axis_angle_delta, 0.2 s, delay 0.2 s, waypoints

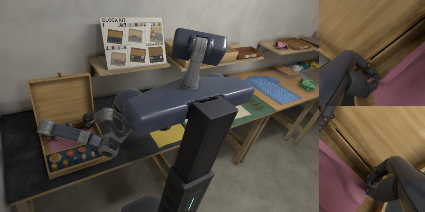R 531 246 41, 20 8 -98, 91 35 21, 0, tips 16 37 124, 24 52 125, 6 53 125, -10 43 56, -22 42 51. L 522 446 36, 10 -1 -99, -99 7 -10, 2, tips 14 -38 123, 25 -49 125, 6 -60 124, -10 -43 56, -22 -42 51. Base. Camera -476 520 996, 64 -50 -59, -52 -84 15

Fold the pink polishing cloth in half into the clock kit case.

right position: 0.2 0.0 -0.6; rotation: 0.36 -0.93 0.01 0.2; gripper: 0.1; thumb: 0.0 0.4 -0.1; index: -0.1 -0.3 -0.1; middle: 0.0 -0.2 -0.1; ring: 0.0 -0.1 0.0; little: 0.1 -0.1 0.0
left position: 0.2 0.1 -0.4; rotation: -0.22 -0.98 0.01 0.1; gripper: 0.0; thumb: 0.2 -0.6 -0.2; index: -0.2 0.5 -0.2; middle: 0.0 0.0 0.0; ring: 0.0 0.1 0.0; little: 0.0 0.0 0.0
base: 0.0 0.0 -0.1
